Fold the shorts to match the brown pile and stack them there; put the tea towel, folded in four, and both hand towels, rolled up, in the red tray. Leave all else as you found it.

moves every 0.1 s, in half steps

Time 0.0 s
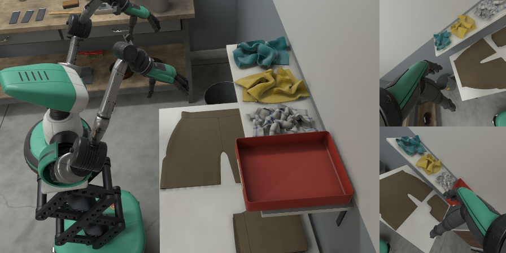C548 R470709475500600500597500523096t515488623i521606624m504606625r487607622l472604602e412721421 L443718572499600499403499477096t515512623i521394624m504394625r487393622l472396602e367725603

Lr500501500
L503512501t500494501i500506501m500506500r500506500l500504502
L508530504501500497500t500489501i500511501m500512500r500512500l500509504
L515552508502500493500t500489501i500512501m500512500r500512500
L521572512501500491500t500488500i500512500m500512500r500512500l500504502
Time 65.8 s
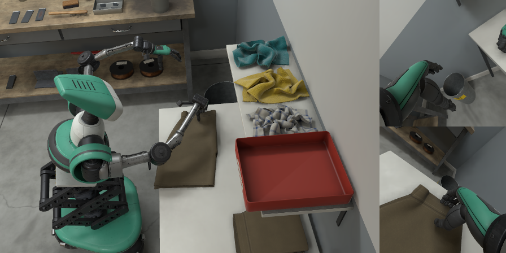C548 R492862593501600497499503600045t515516625i521577625m504577625r487578622l473580609e449831504 L456827658525597506406526477096t515512623i521394624m504394626r487393622l472396602e343818661

R498512501
hold
Rt501499499i500502500m500502501
R499512498
hold
Rt500505500i500496500m500496501r500495500l500495500
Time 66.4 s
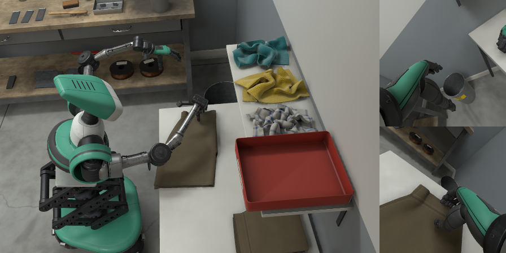C548 R492863593501600498499502600046t515515624i521576625m504576625r487578622l473580609e449831503 L456827658525597506406526477096t515512623i521394624m504394626r487393622l472396602e343818661

hold
Ri500496500r500494500l500495500
Rt500504500i500496500m500496500r500494500l500495500
Rt500504500i500496500m500496500r500494500l500495500
Rt500504500i500496500r500494500l500495500
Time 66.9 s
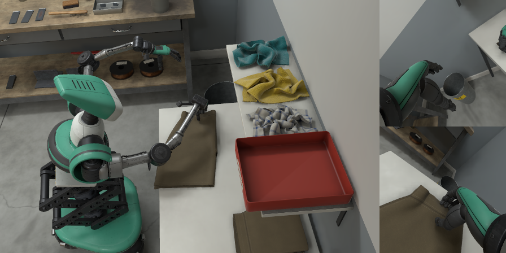C548 R492863594501600498499502600035t515520624i521570625m504570624r487569622l473572609e449831503 L456827658525597506406526477096t515512623i521394624m504394626r487393622l472396602e343818661

R501510497t500505500i500496500m500496501r500494500l500495500
Rr500494500l500495500
Rt501506500i501496501m500497501r500494499l500495500
Rt501506500m500496501r500494499l500495500
Rt500507499i500496500m500496500r500494500l500495500
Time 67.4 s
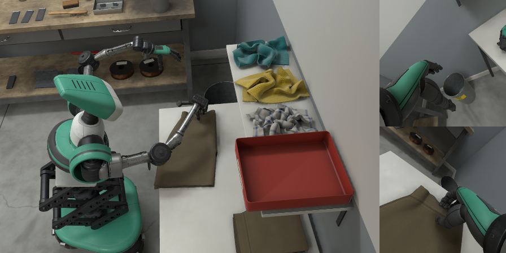C548 R492862594501600497499503600027t515524625i521566626m504565625r487560621l472564609e449831503 L456827658525597506406526477096t515512623i521394624m504394626r487393622l472396602e343818661

Rt500507500i500494500m500495500r500495500l500495500
Rt500507500i500493500m500495500r500495500l500495500
Rt500507500m500495500r500494500l500495500
Rt501503499i500492499m500495500r500494500l500495500
Ri500497499m500494500r500494500l500495500
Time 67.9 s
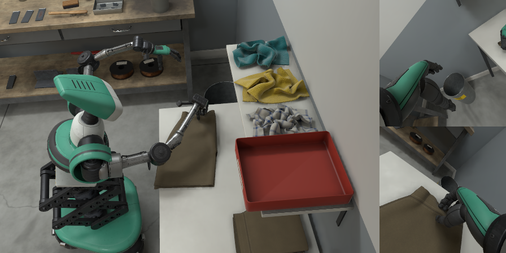C548 R492862594501600497499503600020t514525625i521560626m504560626r487552622l472556609e449831504 L456827658525597506406526477096t515512623i521394624m504394626r487393622l472396602e343818661

Rm500494500r500494499l500495500
Rm500494500l500495500
Rt501511498i500495499m500498499r500503500l501500500
Rt502523494i500489497m501496498
Rt504534488i499483494m501493496r501503500
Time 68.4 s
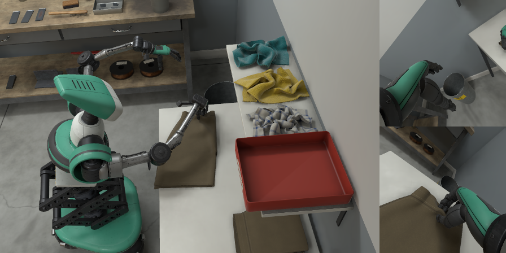C548 R492862593501600497499503600011t515531624i521557625m504556625r487552622l473553609e449831504 L456827658525597506406526477096t515512623i521394624m504394626r487393622l472396602e343818661

Rt504535486i499482492m501492496
Ri499483493m500491496r500499500l500499500
hold
Ri498483493m500491496r500498500
Rt502527488m501491496l500499500
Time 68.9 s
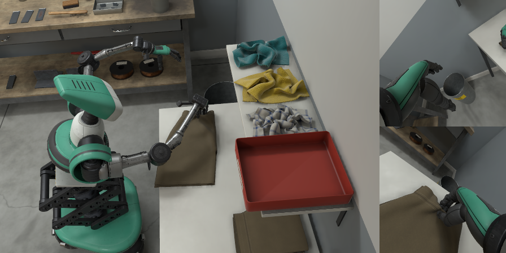C548 R492862593501600497499503600003t517537622i520555625m504555625r487551622l473553609e449831503 L456827658525597506406526477096t515512623i521394624m504394626r487393622l472396602e343818661

Ri498483493m501491496l500498500
Rr500498500
Rt502528488i501482493m501491497
Ri500482492m501490496
Rl500499500
Rt500529486i497482492m500490495r500498499
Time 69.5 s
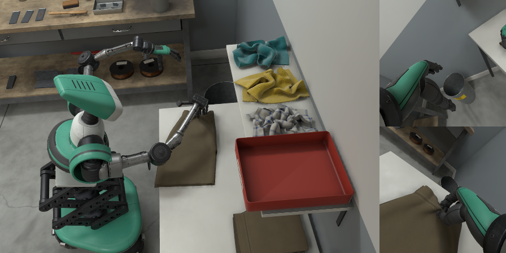C548 R492862593501600497499503600002t518537623i520555625m505554625r488549622l473551609e449831504 L456827658525597506406526477096t515512623i521394624m504394626r487393622l472396602e343818661

Ri502481492l500499500
Rm500492497r500499500l500499500
hold
Ri500481492r500499500
Rt500530487
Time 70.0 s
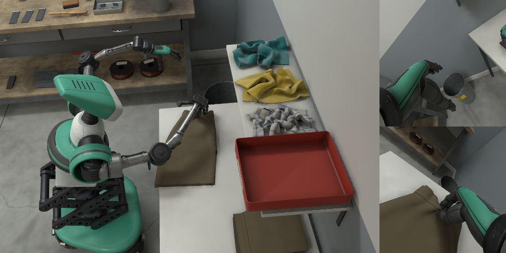C548 R492862593501600497499503600000t519537623i519554626m504550624r487547622l473549609e449831503 L456827658525597506406526477096t515512623i521394624m504394626r487393622l472396602e343818661

Rt500530486
Ri501480492m501492497
Rt500530486
hold
Rt500531485i501479491m500492496
hold
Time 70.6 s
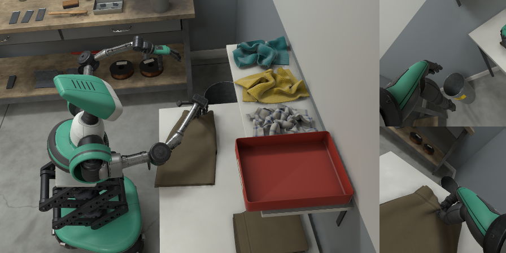C548 R492862593501600497499503600000t520537624i520553626m504550625r487547622l473549609e449831504 L456827658525597506406526477096t515512623i521394624m504394626r487393622l472396602e343818661

hold
Rt499532485m501492496
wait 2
R499510498
R499502496501500502500
R500492494503500501500
R501480489504500501500e506494481
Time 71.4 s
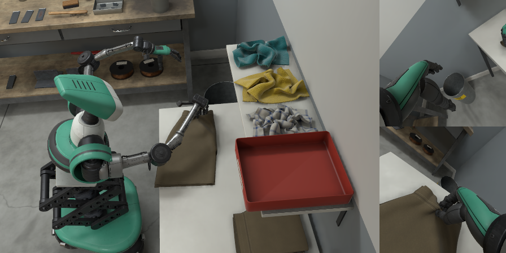C548 R492862593500600498499502600000t521537624i523554626m504549625r487547622l473549609e449831502 L456827658525597506406526477096t515512623i521394624m504394626r487393622l472396602e343818661

R498470488506500500500t498532485e507490477
R497466486506500500500
R499466485506500500500m501492496
R501466483506500500500i496478491
R500462481507500502500m500491495
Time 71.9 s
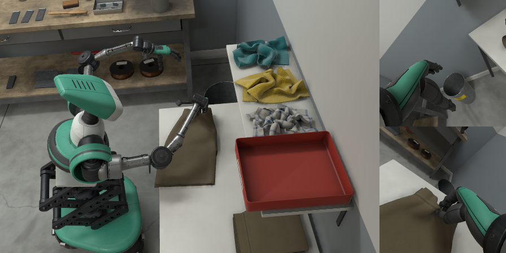C548 R492853589501600504499496600000t522538624i523554627m506549625r487547622l473549609e451829496 L456827658525597506406526477096t515512623i521394624m504394626r487393622l472396602e343818661

R499458477507500502500t498532484i496478490
R497454473506500500500t498533484i496478490m500490495
R498454469506502500500
R499454466506502500500
R500456464506500500500t498533484
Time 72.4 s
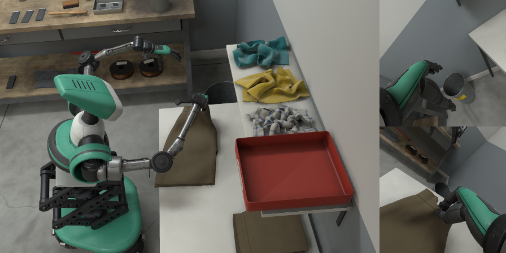C548 R492841582501599510500490599000t522537624i523554627m506548625r487547622l473549609e452828489 L456827658525597506406526477096t515512623i521394624m504394626r487393622l472396602e343818661

R499456465507500502500
R498460463507500502500
R499460460506500500500
R499462458506500500500
R498462456508500499500
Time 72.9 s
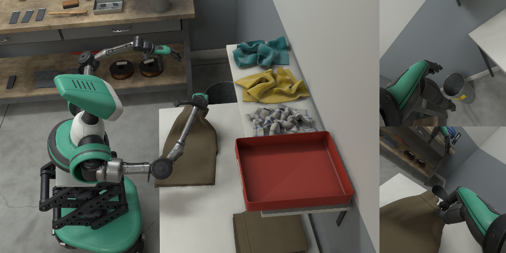C548 R492830572501599517500483599000t522538624i523554627m507548625r487547622l473549609e453827480 L456827658525597506406526477096t515512623i521394624m504394626r487393622l472396602e343818661

R499464454509500501500e499496458
R500466451507500502500
R500466449507500502500
R498470450508500499500
R498474450508502499500
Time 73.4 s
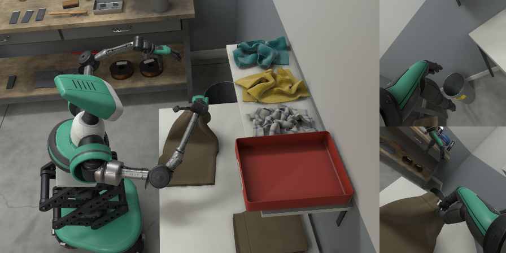C548 R492822561500597524500476597000t522538624i523554627m507548625r487547622l473549609e452827470 L456827658525597506406526477096t515512623i521394624m504394626r487393622l472396602e343818661

R497476448506500500500
R499478448506500500500
R498482446507500502500
R498482446505500503500
R500482443504500501500
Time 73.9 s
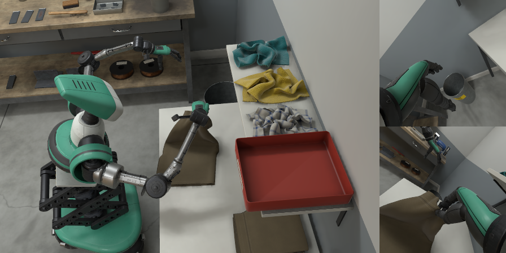C548 R492816547500595530501470595000t522538624i523554627m507548625r487547622l473549609e450829460 L456827658525597506406526477096t515512623i521394624m504394626r487393622l472396602e343818661

R498486446506500500500
R499490454
R499494466503500501500
R499496484
hold
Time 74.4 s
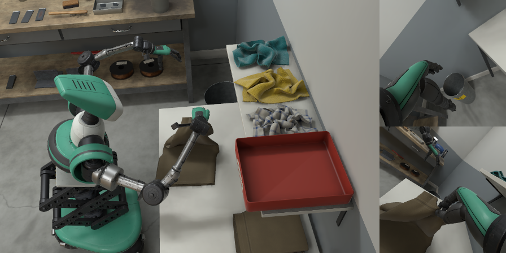C548 R492813535500594534501466594000t522538624i523554627m507548625r487547621l473549609e447830454 L456827658525597506406526477096t515512623i521394624m504394626r487393622l472396602e343818661

R500498500
hold
hold
hold
hold
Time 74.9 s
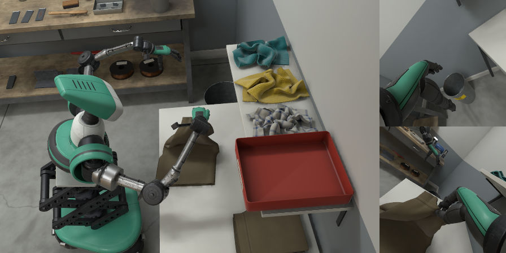C548 R492813535500594534501466594000t522538624i523554627m507548625r487547621l473549609e447830454 L456827658525597506406526477096t515512623i521394624m504394626r487393622l472396602e343818661

hold
hold
hold
hold
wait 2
R499498498501500497500
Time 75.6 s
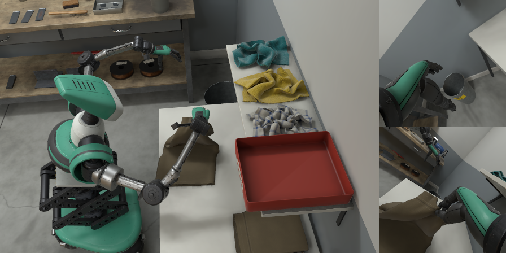C548 R492813535500594534501466594000t522538624i523554627m507548625r487547621l473549609e447830454 L456827658525597506406526477096t515512623i521394624m504394626r487393622l472396602e343818661

hold
R499498498500500500500
hold
hold
hold
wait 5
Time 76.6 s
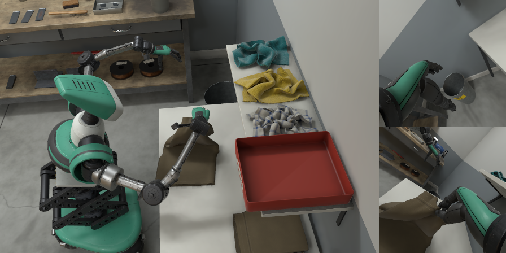C548 R492813535501594534501466594000t522538624i523554627m507548625r487547621l473549609e447830454 L456827658525597506406526477096t515512623i521394624m504394626r487393622l472396602e343818661

R498500513e501494502
R499504528
R500506542498500501500
R501510552
R500512555497500499500
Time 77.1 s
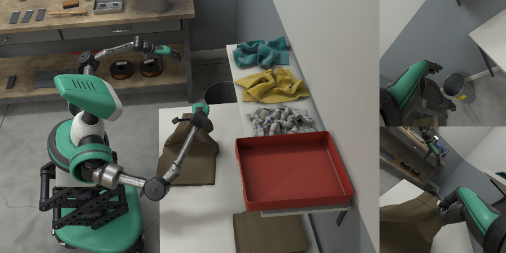C548 R492815545500594533501467594000t522538624i523554627m507548625r487547621l473549609e449829458 L456827658525597506406526477096t515512623i521394624m504394626r487393622l472396602e343818661

R500514555497500499500
R500514555497500499500
R499518553
R500520551
R500524551498500501500
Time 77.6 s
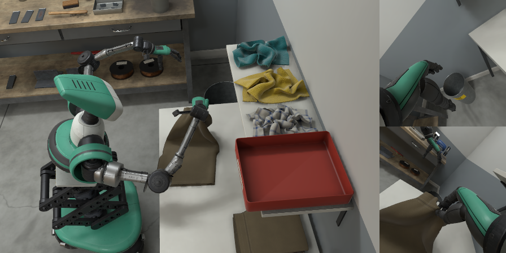C548 R492820559500595531501469595000t522538624i523554627m507548625r487547621l473549609e451830467 L456827658525597506406526477096t515512623i521394624m504394626r487393622l472396602e343818661

R500526551
R500528551497500499500
R500532549497500499500
R499534547e502504525
R500536542497500499500
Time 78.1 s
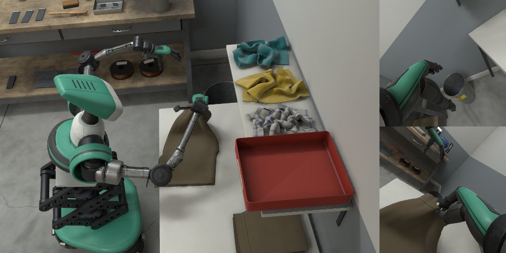C548 R492828571500596529500471596000t522538624i523554627m507548625r487547621l473549609e452831476 L456827658525597506406526477096t515512623i521394624m504394626r487393622l472396602e343817661

R499536540
R501538540
R500540538
R501542534500498500500
R500544532
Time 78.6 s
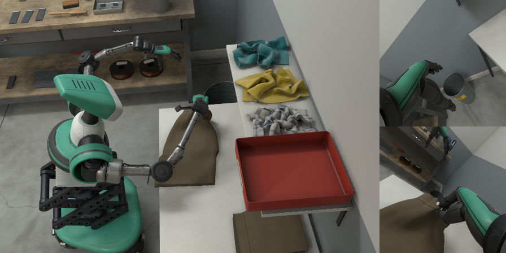C548 R492840582500596527499473596000t522538624i523554627m507548625r487547621l473549609e452834483 L456827658525597506406526477096t515512623i521394624m504394626r487393622l472396602e343817661

R500544532
R500544530
R499542528
R501538527
R500534525
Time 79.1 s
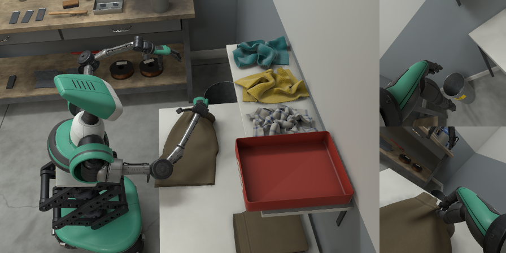C548 R492851590500596527499473596000t522538624i523554627m507548625r487547621l473549609e450839488 L456827658525597506406526477096t515512623i521394624m504394626r487393622l472396602e343817661

R499528523
R501524523
R499522523
R499518517
R499510511
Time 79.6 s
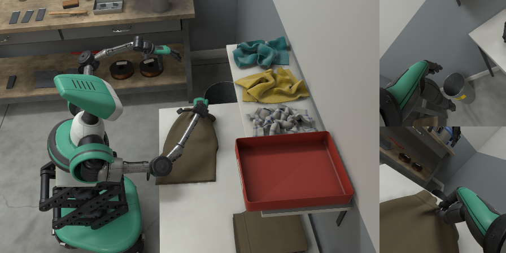C548 R492858596500596527499473596000t522538624i523554627m507548625r487547621l473549609e449841493 L456827658525597506406526477096t515512623i521394624m504394626r487393622l472396602e343817661

R501504504
hold
R498500501
hold
hold
hold
